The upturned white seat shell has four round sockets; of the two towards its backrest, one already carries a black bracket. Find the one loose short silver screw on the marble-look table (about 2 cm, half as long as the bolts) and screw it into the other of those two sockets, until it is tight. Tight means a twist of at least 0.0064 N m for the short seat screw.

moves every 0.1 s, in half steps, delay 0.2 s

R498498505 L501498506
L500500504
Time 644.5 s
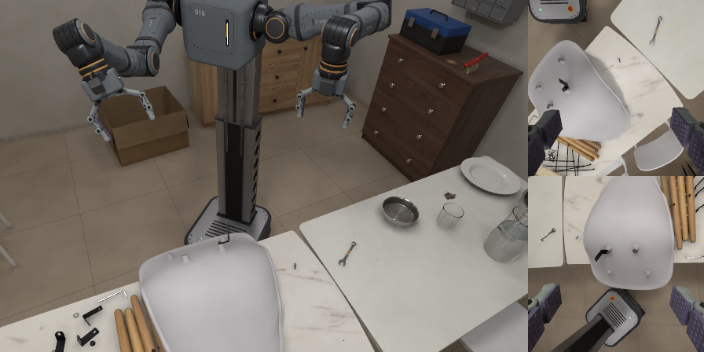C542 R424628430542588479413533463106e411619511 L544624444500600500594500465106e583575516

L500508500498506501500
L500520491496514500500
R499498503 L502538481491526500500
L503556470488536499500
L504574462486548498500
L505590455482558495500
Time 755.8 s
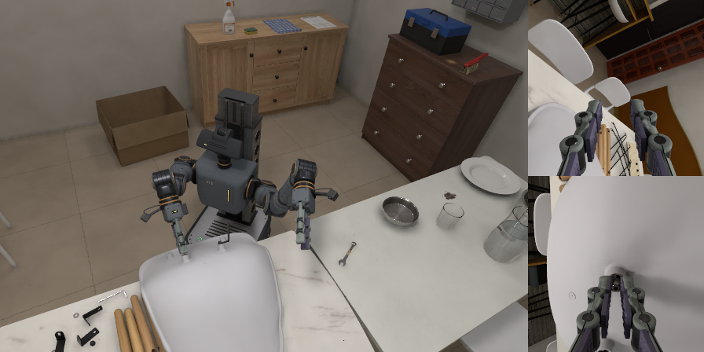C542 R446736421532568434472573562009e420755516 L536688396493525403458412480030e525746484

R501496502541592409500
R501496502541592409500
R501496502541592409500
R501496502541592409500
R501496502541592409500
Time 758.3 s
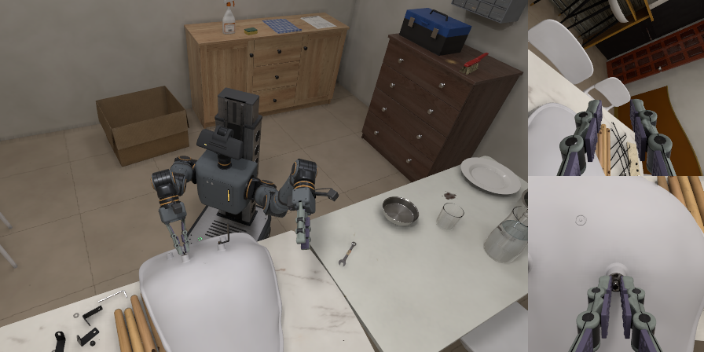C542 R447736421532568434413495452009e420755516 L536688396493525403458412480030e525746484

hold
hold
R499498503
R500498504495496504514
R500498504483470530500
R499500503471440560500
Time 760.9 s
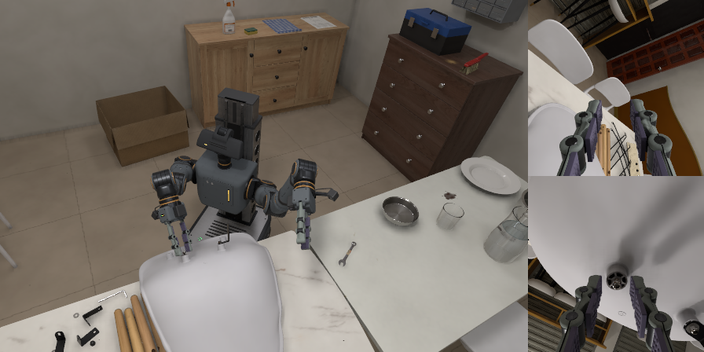C542 R447736421532568434553544572030e420754516 L536688396493525403458412480030e525746484

R499498503457408590500
R497498504457408590500
R499498503457408590500
R500498504457408590500
R500498504457408590500
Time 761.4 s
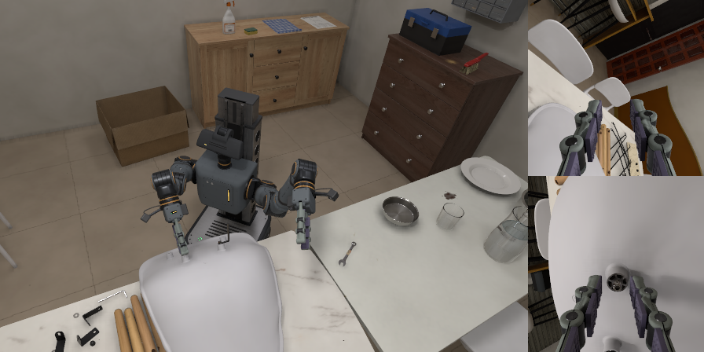C542 R447736421532568434460573556030e420754516 L536688396493525403458412480030e525746484

R499500503459412586500
R499500503471438560500
R499498503486468531500
hold
hold
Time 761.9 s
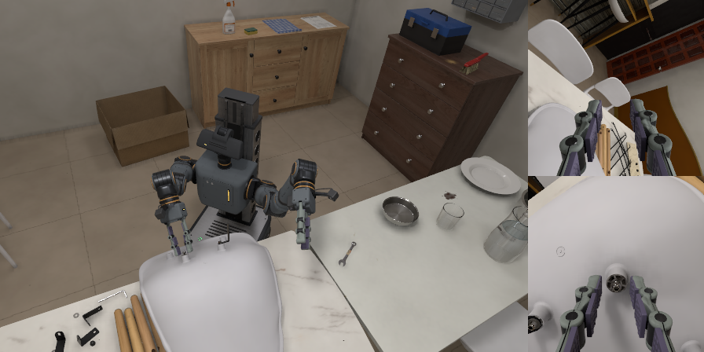C542 R447736421532568434407535491030e420755516 L536688396493525403458412480030e525746484

hold
R498498505500500500478
R498498505502506495500
R498498505514532469500
R497500504527560440500
R499500503537582420500
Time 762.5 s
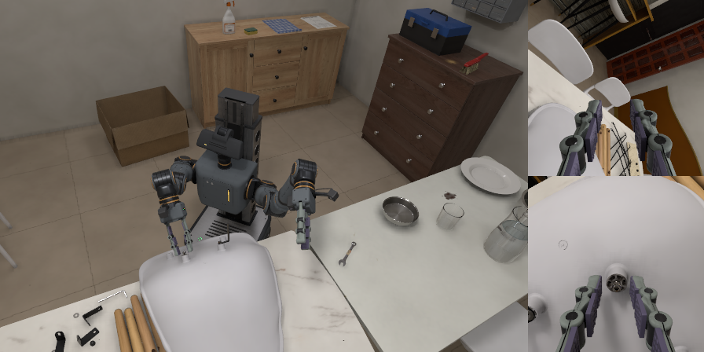C542 R447736421532568434406532487030e420754516 L536688396493525403458412480030e525746484

R499500503540590412500
R499498503541592411500
R501498502542592408500
R501498502542592408500
R502498504542592408500
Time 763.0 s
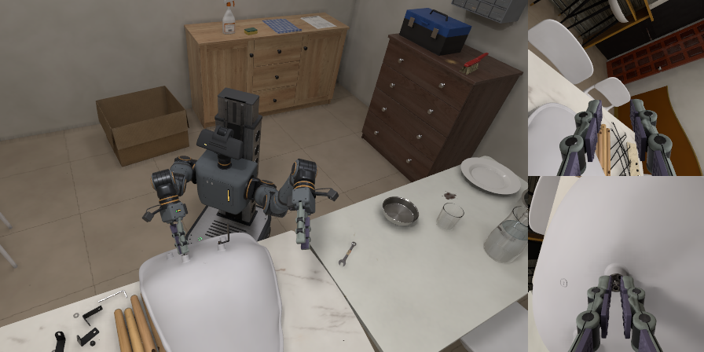C542 R446736421532568434453572551009e420755516 L536688396493525403458412480030e525746484

R501498502541592409500
R501496502541592409500
R501496502541592409500
R501496502541592409500
R501496502541592409500
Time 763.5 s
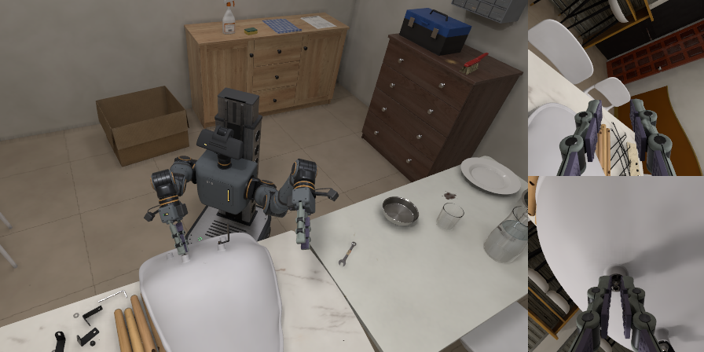C542 R446737421532568434547549574009e420755516 L536688396493525403458412480030e525746484

R501496502541592409497
R500496500541592409500
R500496500541592409500
R500496500542594408500
R498496501542594408500
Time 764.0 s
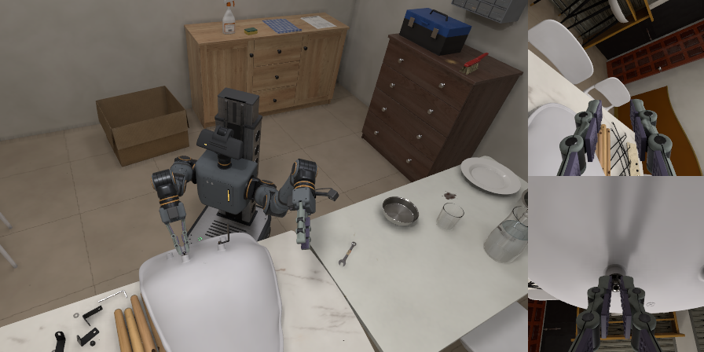C542 R447737422532568434595479524009e420755516 L536688396493525403458412480030e525746484

R498496501541594409500
R498496501541592409500
R498496501541592409500
R498496501541592409500
R498498501541594409500
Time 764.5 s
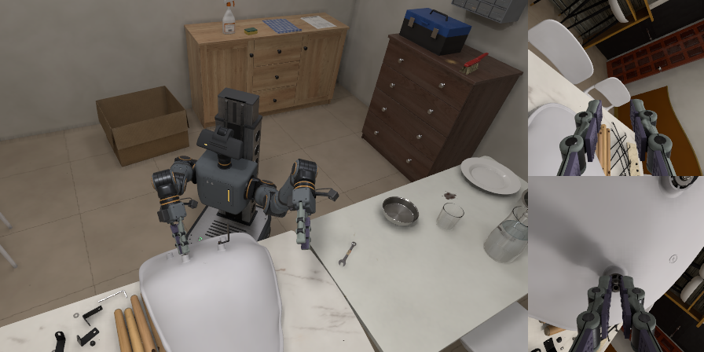C542 R447736421532569435559432457009e420754516 L536688396493525403458412480030e525746484

R498498501541594409500
R498498501541594409500
R498498501541592409500
R498498501541592409500
R498498501539588415500
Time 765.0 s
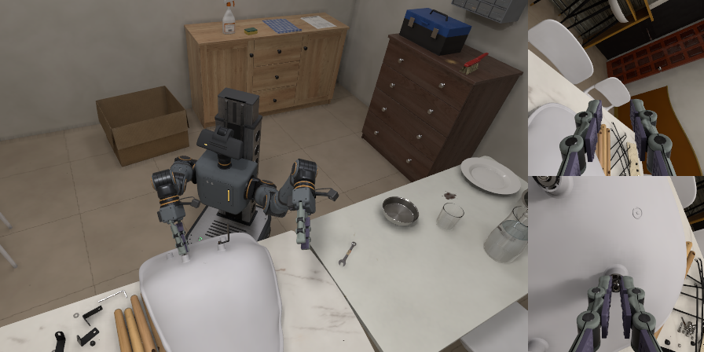C542 R447736421532568434467443425009e420755516 L536688396493525403458412480030e525746484

R499498503529562440500
R499498503514532469500
hold
hold
hold
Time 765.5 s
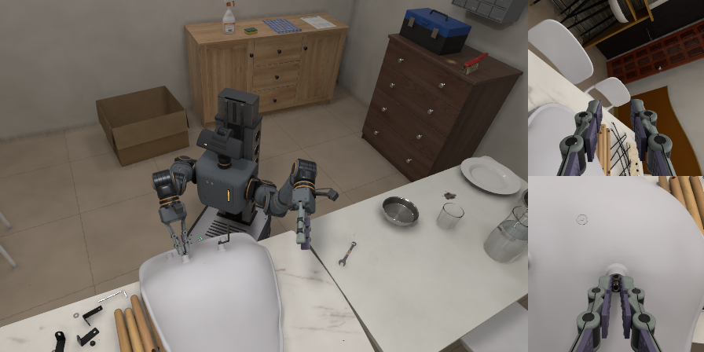C542 R447736421532568434413494451008e420755516 L536688396493525403458412480030e525746484

R499498503500500500507
hold
hold
hold
R497498504496494506514
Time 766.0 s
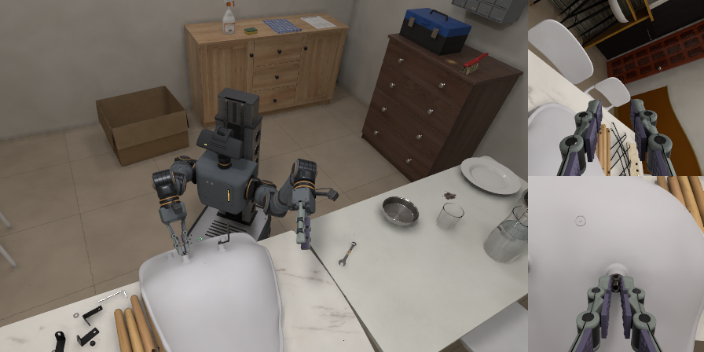C542 R447736421532568434413494452012e420755516 L536688396493525403458412480030e525746484

R497498504485468529500
R499498503471440559500
R499500503463418580500
R500500504459410589500
R500498504457408590500
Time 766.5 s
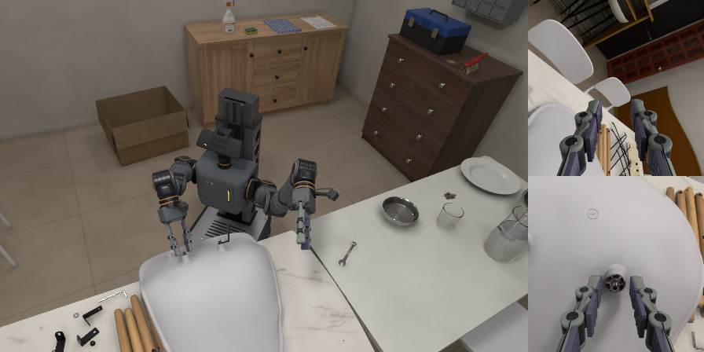C542 R447736421532568434429471436029e420755516 L536688396493525403458412480030e525746484

R499498503457408590500
R499498503457408590500
R499498503458408592500
R498498505458408592500
R497498504459408591500
